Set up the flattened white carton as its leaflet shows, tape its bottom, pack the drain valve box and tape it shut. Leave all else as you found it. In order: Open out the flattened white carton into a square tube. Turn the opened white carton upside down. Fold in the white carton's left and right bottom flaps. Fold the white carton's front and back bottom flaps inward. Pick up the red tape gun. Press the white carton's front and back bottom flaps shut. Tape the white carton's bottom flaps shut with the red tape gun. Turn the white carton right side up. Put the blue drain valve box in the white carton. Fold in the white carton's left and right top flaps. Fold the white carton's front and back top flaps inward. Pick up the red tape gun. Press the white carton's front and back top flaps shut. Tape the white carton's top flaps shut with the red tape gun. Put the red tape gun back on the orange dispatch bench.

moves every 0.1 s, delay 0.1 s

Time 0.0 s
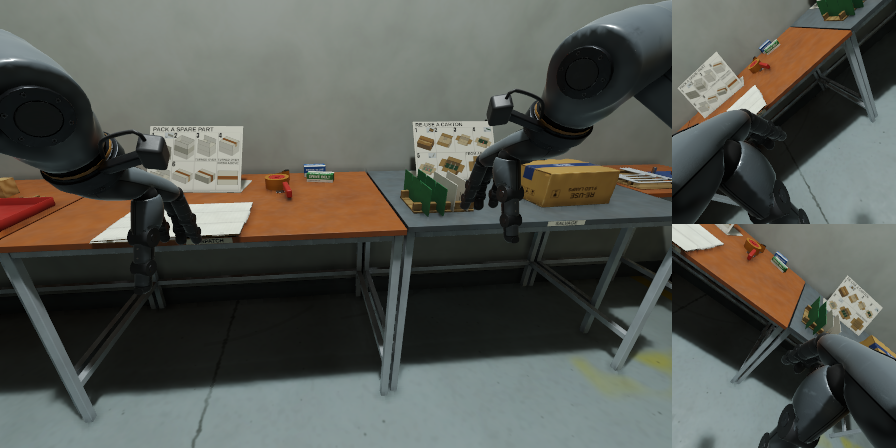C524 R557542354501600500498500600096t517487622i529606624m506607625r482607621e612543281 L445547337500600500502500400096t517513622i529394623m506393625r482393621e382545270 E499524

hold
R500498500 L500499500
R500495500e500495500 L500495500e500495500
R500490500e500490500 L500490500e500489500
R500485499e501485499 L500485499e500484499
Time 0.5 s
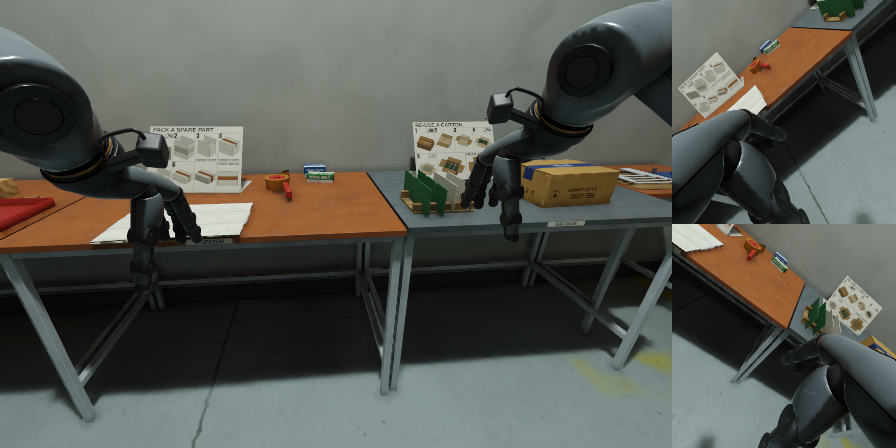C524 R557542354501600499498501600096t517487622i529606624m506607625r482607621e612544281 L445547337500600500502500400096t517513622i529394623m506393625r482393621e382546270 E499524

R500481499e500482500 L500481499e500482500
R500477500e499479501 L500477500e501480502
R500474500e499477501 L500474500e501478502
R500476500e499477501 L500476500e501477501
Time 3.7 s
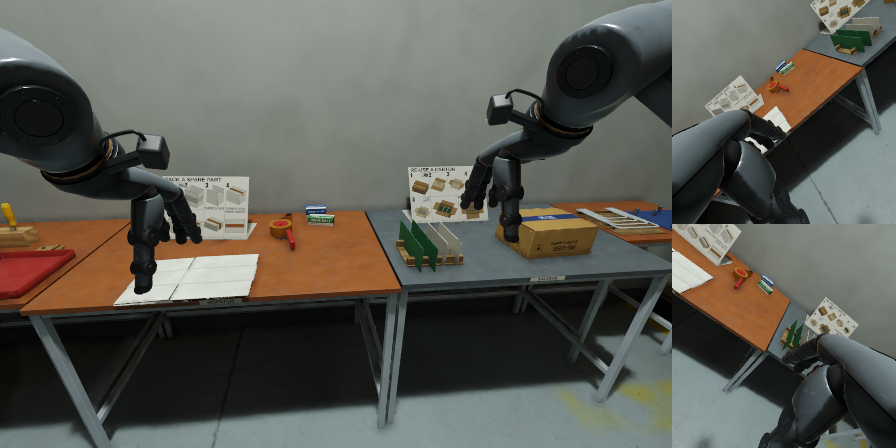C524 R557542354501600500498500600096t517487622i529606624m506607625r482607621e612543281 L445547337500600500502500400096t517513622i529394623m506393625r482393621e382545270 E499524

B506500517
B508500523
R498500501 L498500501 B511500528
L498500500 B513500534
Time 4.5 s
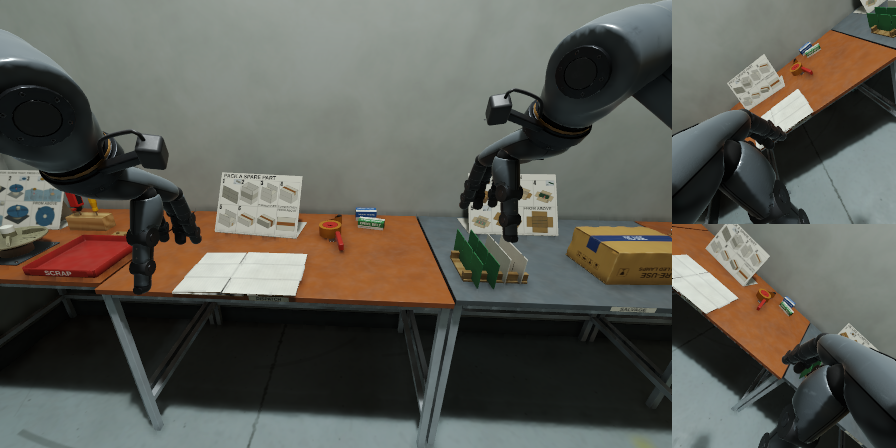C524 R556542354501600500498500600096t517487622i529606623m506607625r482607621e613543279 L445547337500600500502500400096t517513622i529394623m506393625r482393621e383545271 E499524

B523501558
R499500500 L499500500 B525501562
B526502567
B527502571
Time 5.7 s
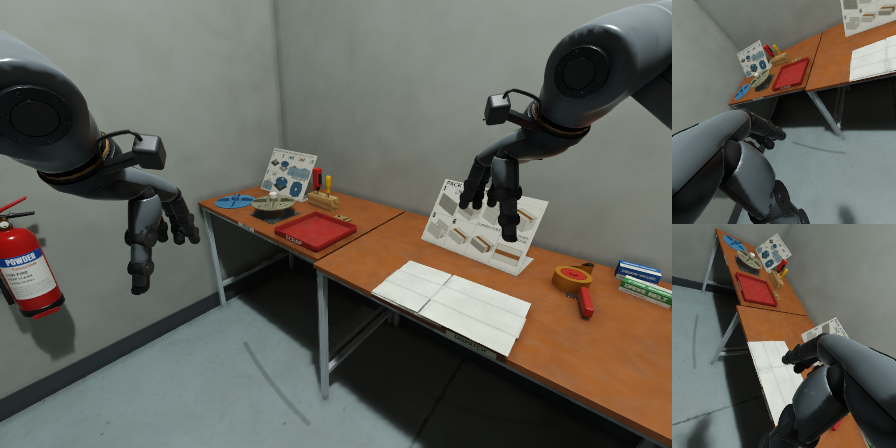C524 R556542354501600499498501600096t517487622i529606623m506607625r482607621e614543276 L444547337500600500502500400096t517513622i529394623m506393625r482393621e384545271 E499524

B533503583
R499500500 B532503581
B532503580
B532503579
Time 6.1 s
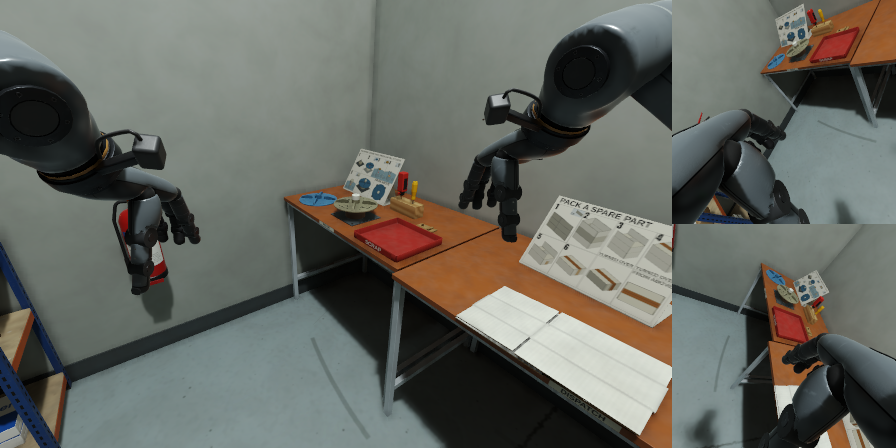C524 R556542354501600499498501600096t517487622i529606623m506607625r482607621e614543276 L444547337500600500502500400096t517513622i529394623m506393625r482393621e384545271 E499524

B531503578
B529503575
B528503571
B527502568
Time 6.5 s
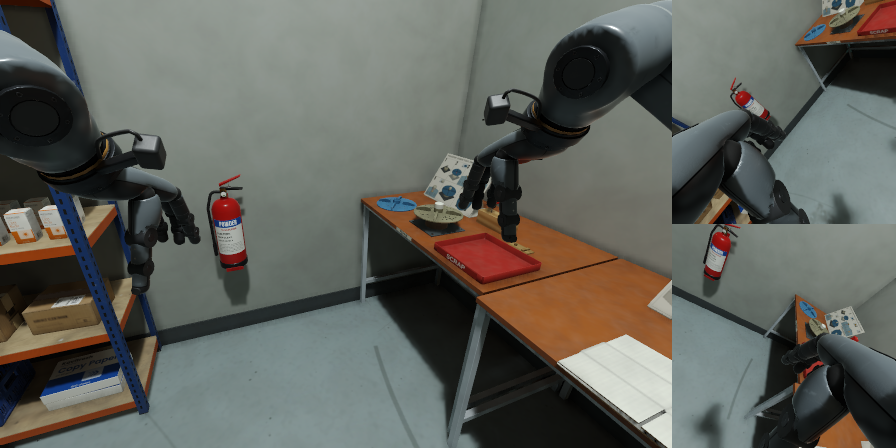C524 R556542354501600499498501600096t517487622i529606623m506607625r482607621e614543277 L444547337500600500502500400096t517513622i529394623m506393625r482393621e384545271 E499524

B526502565
B525502562
B523502558
R500499499 B521502553
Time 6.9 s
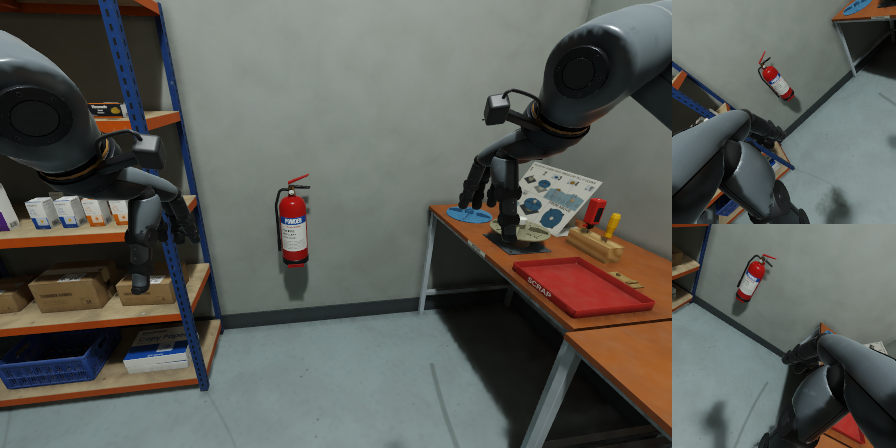C524 R556542354501600499498501600096t517487622i529606623m506607625r482607621e613543278 L444547337500600500502500400096t517513622i529394623m506393625r482393621e383545270 E499524

L501499499 B519502549
R501499498 B517502544
B515502538
B513501533
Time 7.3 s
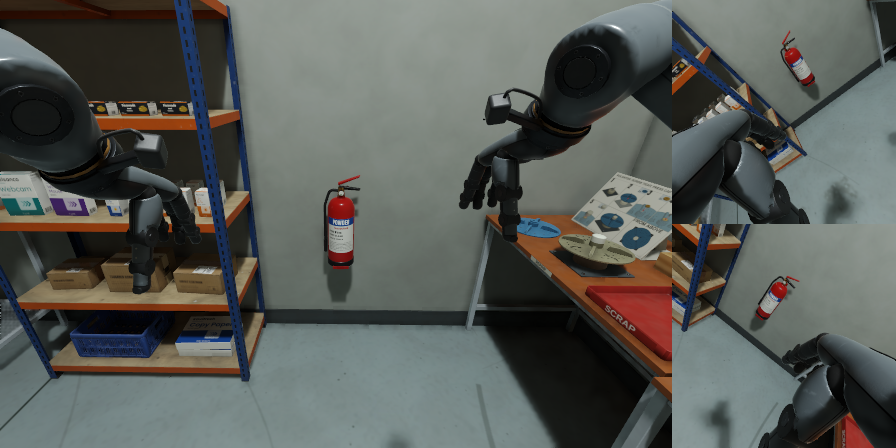C524 R556542354501600499498501600096t517487622i529606623m506607625r482607621e613543279 L445547337500600500502500400096t517513622i529394623m506393625r482393621e383545270 E499524

R501500499 B510501527
B508501522
B506501518
R501499498 L502499499 B504501512
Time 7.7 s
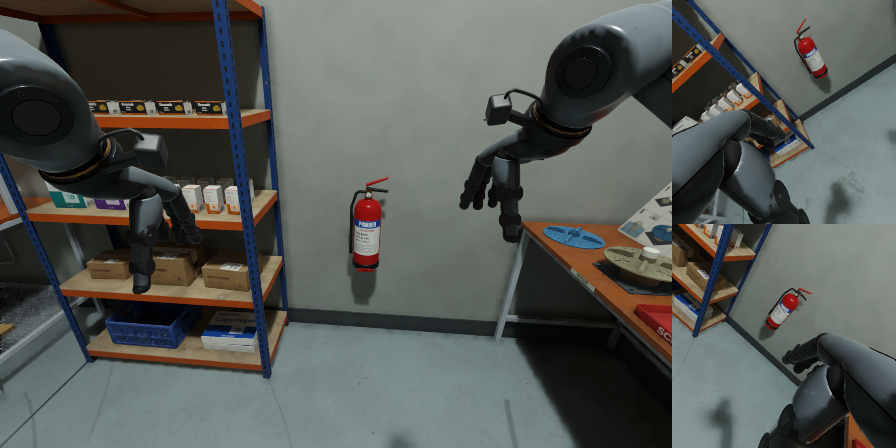C524 R556542354501600499498501600096t517487622i529606623m506607625r482607621e612543280 L445547337500600500502500400096t517513622i529394623m506393625r482393621e383545270 E499524

hold
B502501500
B505501494
L500500500 B510501485
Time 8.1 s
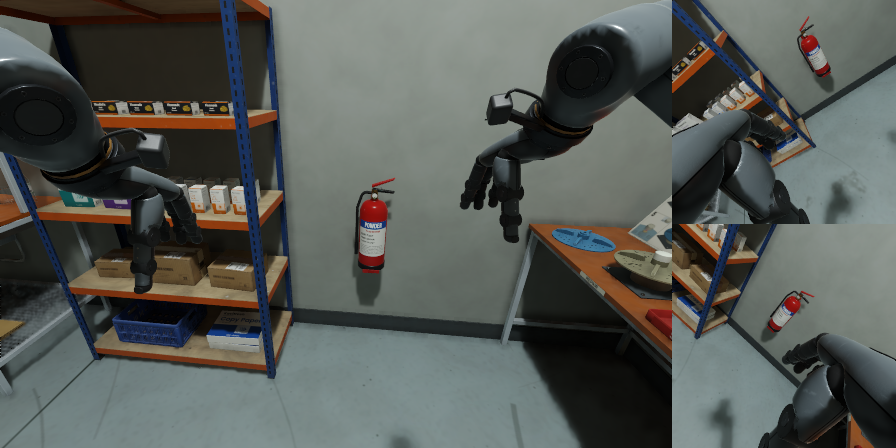C524 R556542354501600500498500600096t517487622i529606623m506607625r482607621e612543281 L445547337500600500502500400096t517513622i529394623m506393625r482393621e382545270 E499524

B515501475
R502502503 B519501467
L502501503 B523500458
B527499449
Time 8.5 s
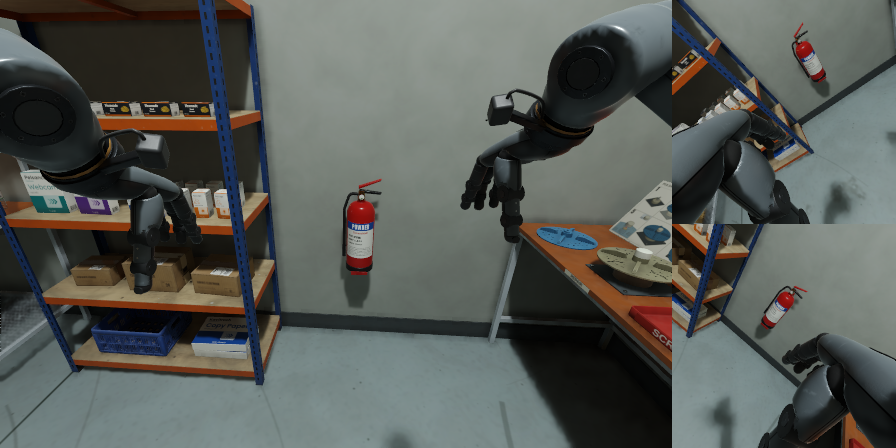C524 R557542354501600500498500600096t517487622i529606623m506607625r482607621e612543281 L445547337500600500502500400096t517513622i529394623m506393625r482393621e382545267 E499524

B530499442
R502500500 B534498437
L501500501 B538497432
B541497427
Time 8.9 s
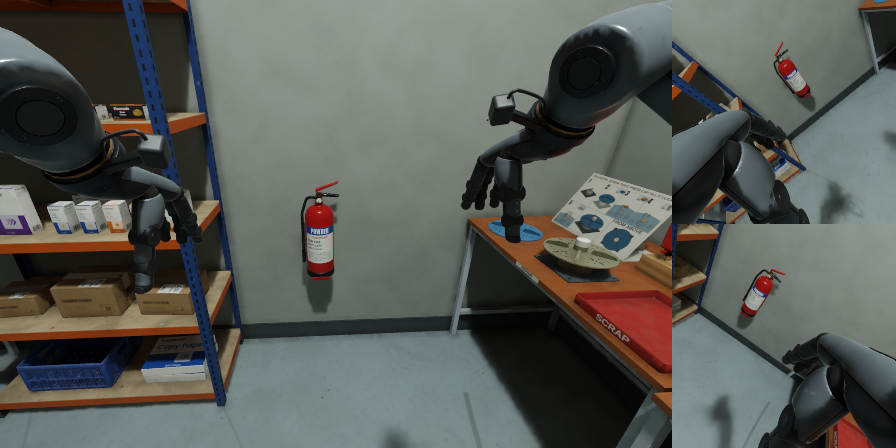C524 R557542354501600500498500600096t517487622i529606623m506607625r482607621e611543282 L445547337500600500502500400096t517513622i529394623m506393625r482393621e382545266 E499524

B544496426
B547495422
R502500500 B550495419
B552494419
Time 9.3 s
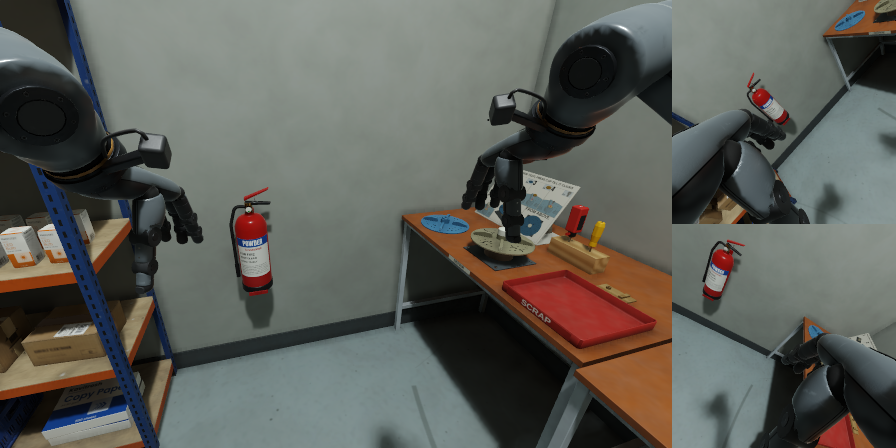C524 R557542354501600500498500600096t517487622i529606623m506607625r482607621e611543282 L445547337500600500502500400096t517513622i529394623m506393625r482393621e382545264 E499524

L502500501 B553494418
B555494417
B556494418
B556494418
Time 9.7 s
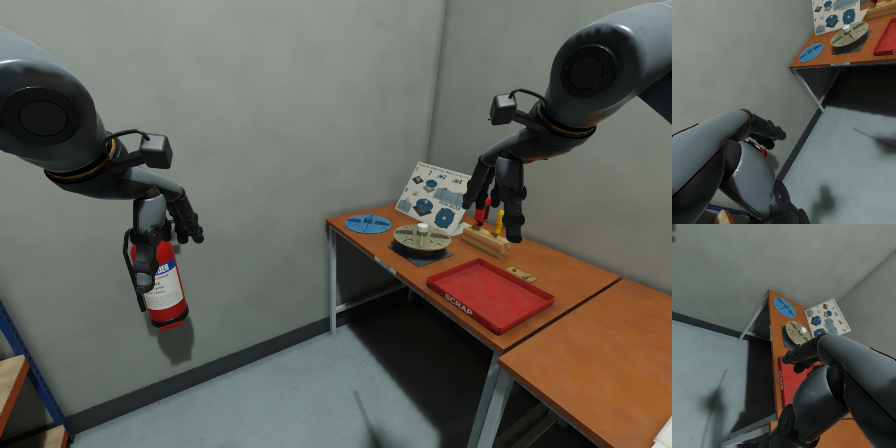C524 R557542354501600500498501600096t517487622i529606623m506607625r482607621e611543281 L446547337500600500502500400096t517513622i529394623m506393625r482393621e381545264 E499524

B556494418
B557494419
B557494420
B555494422
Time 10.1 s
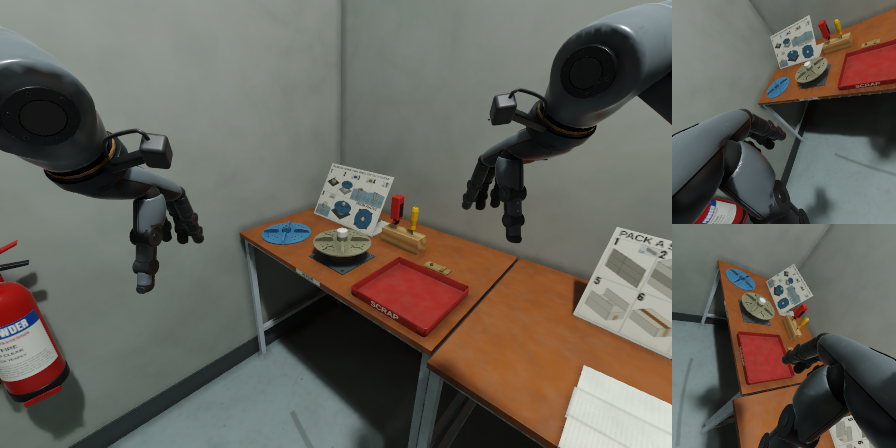C524 R557542354501600499498501600096t517487622i529606623m506607625r482607621e611543281 L446547337500600500502500400096t517513622i529394623m506393625r482393621e381545264 E499524

B554494423
B553495426
B552495428
B550495430
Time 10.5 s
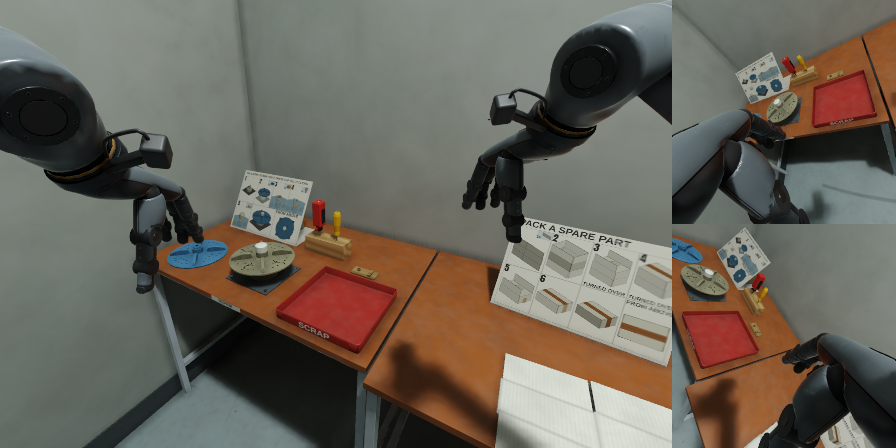C524 R557542354501600499498501600096t517487622i529606623m506607625r482607621e611543281 L446547337500600500502500400096t517513622i529394623m506393625r482393621e381545264 E499524

B547495433
R501500499 B544496439
B541496444
L500499497 B538497450
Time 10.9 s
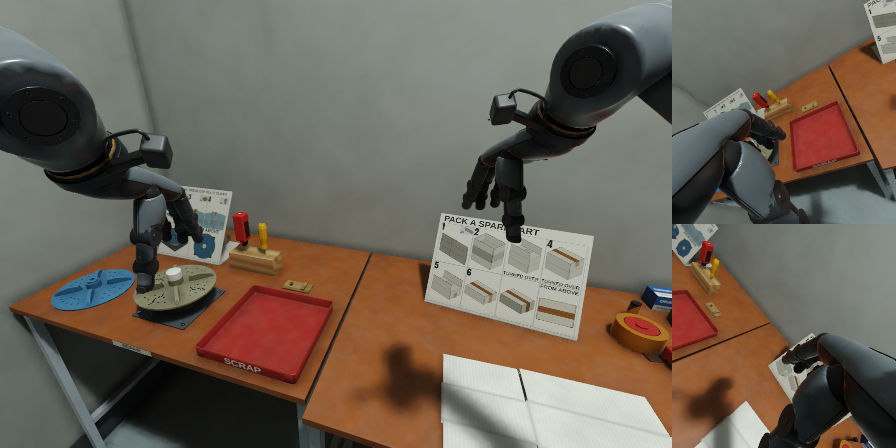C524 R557542354501600499498501600096t517487622i529606623m506607625r482607621e611543281 L445547337500600500502500400096t517513622i529394623m506393625r482393621e381545265 E499524

R499499499 B535497455
R499499499 L499499498 B532498461
B528498466
B524499473
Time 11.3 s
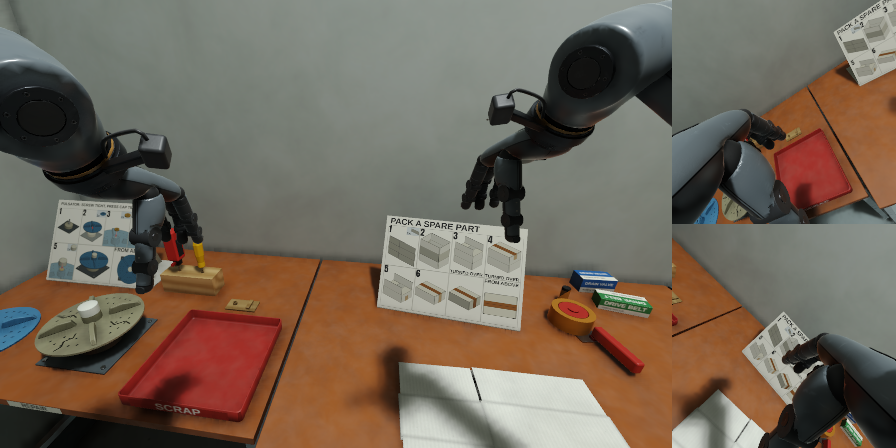C524 R557542354501600499498501600096t517487622i529606623m506607625r482607621e611543281 L445547337500600500502500400096t517513622i529394623m506393625r482393621e382545266 E499524

B520499478
R499499498 B516499484
R497499498 L498499498 B511499488
R498499499 B507499493
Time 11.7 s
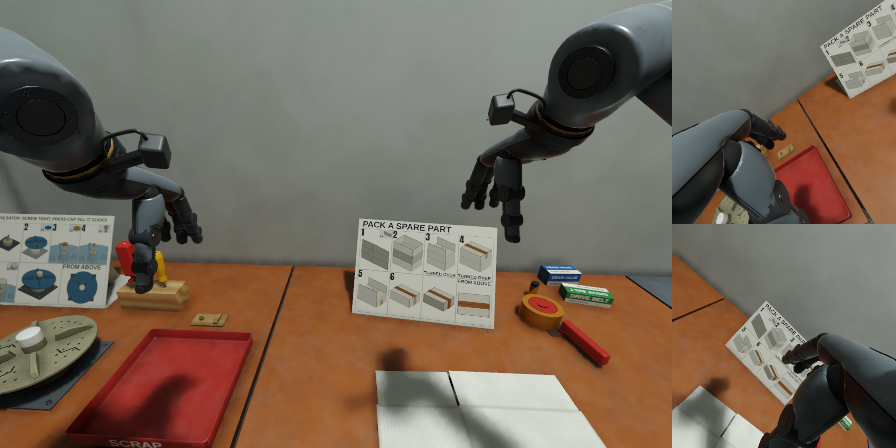C524 R557542354501600499498501600096t517487622i529606623m506607625r482607621e612543281 L445547337500600500502500400096t517513622i529394623m506393625r482393621e382545269 E499524

B503499496
L499500498
hold
hold
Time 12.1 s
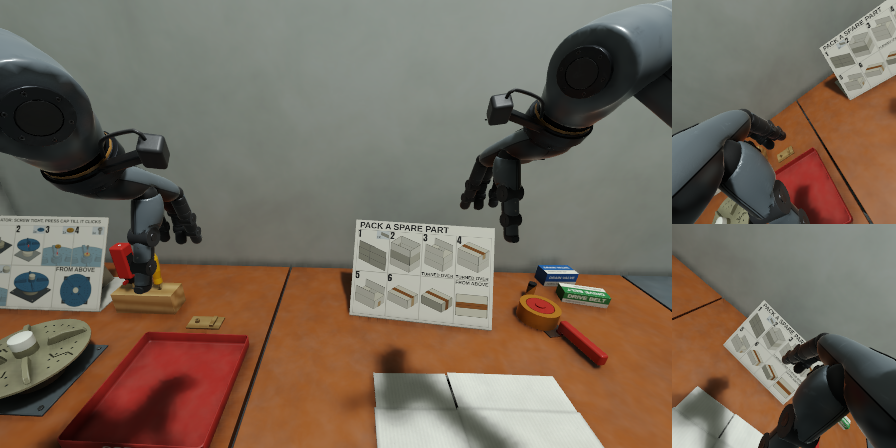C524 R557542354501600499498501600096t517487622i529606623m506607625r482607621e612543281 L445547337500600500503500400096t517513622i529394623m506393625r482393621e382545270 E499524

hold
hold
hold
hold
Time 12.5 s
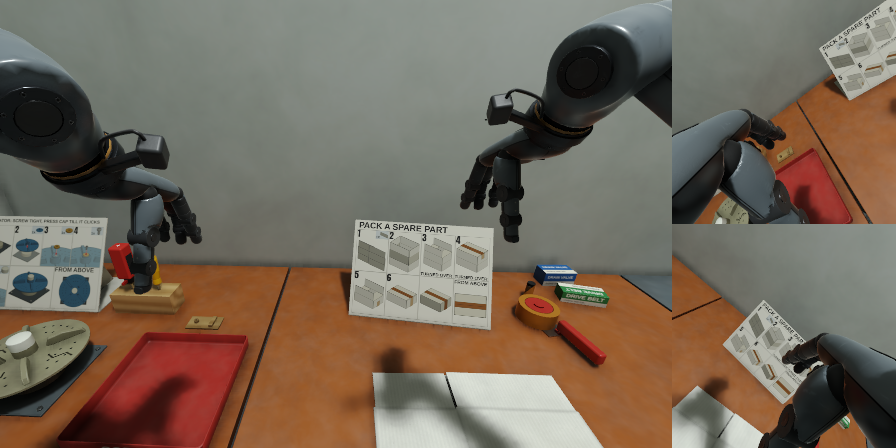C524 R557542354501600499498501600096t517487622i529606623m506607625r482607621e612543281 L445547337500600500502500400096t517513622i529394623m506393625r482393621e382545270 E499524

hold
hold
B500500500 E500501
E491514
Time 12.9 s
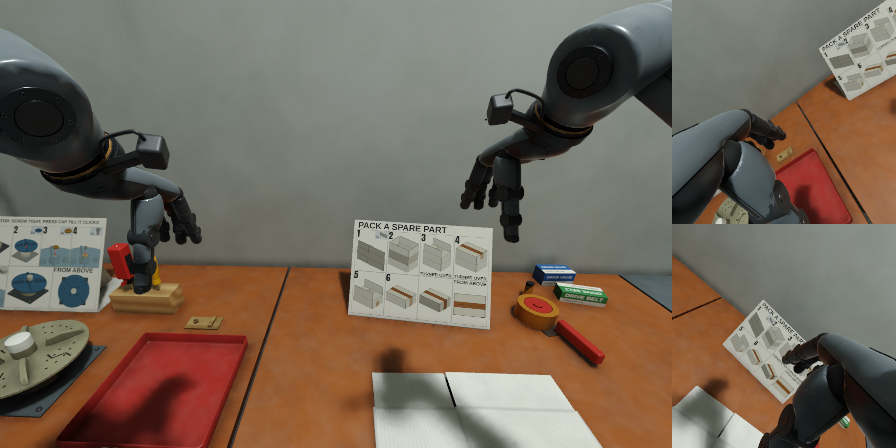C524 R557542354501600500498500600096t517487622i529606623m506607625r482607621e612543281 L445547337500600500502500400096t517513622i529394623m506393625r482393621e382545270 E499524

E475540
E458567
E451580
E458569
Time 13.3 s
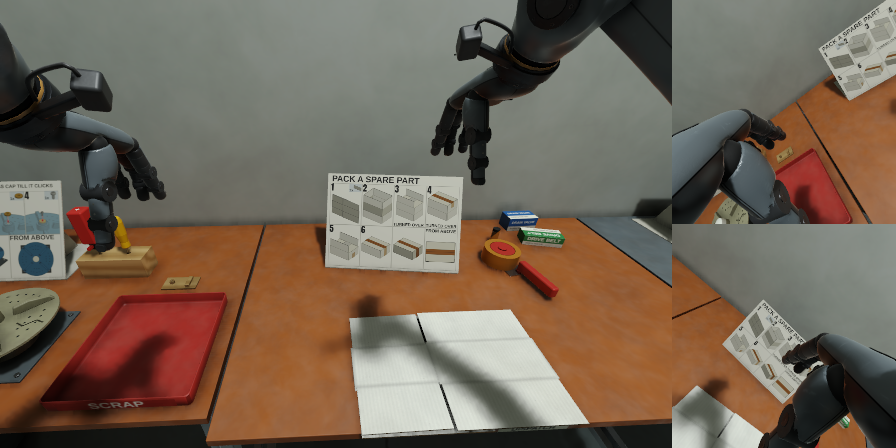C534 R542538361501600500487501599096t517487622i529606623m506607625r482607621e605539295 L433543331500600500514500401096t517513622i529394623m506393625r482393621e378541258 E493535

hold
hold
hold
hold
